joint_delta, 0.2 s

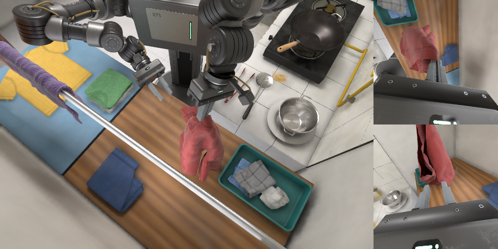R joints 116 22 -99 138 -34 -50 -38, 463 53 1043, 61 75 -27, 78 -63 0, 30. L joints 149 17 -124 73 -74 46 7, 588 206 1201, 35 -14 -93, 62 -70 34, 2. Torso joints 577. Base. Camera 841 224 1751, -37 -9 -93, -22 98 -1

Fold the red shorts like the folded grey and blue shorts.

R497496503500502483499500 L496505511499490493540498 B500500500
